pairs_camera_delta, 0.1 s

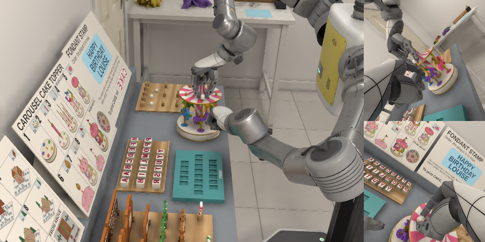R 70 -90 1495, -3 86 52, -99 -9 8, 3, tips 16 37 134, 17 64 135, 7 48 69, -11 45 62. L 104 39 1415, -31 58 75, 24 82 -52, 0, tips 27 -85 102, 31 -119 131, 5 -44 70, -10 -41 63. Base. Camera 1768, 3 -86 -51

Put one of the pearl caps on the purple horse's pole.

R: position x=+1 y=+4 z=+2 grip=-3 thumb thumb_x=+0 thumb_y=+5 thumb_z=-1 index index_x=+1 index_y=-5 index_z=-1 middle middle_x=+0 middle_y=-1 middle_z=+1 ring ring_x=+0 ring_y=-1 ring_z=+0 | L: position x=+0 y=+0 z=+0 thumb thumb_x=+0 thumb_y=+0 thumb_z=+0 index index_x=+0 index_y=+0 index_z=+0 middle middle_x=+0 middle_y=+0 middle_z=-1 ring ring_x=+0 ring_y=+0 ring_z=+0 | base forward=+0 left=+0 turn_left=+0.0
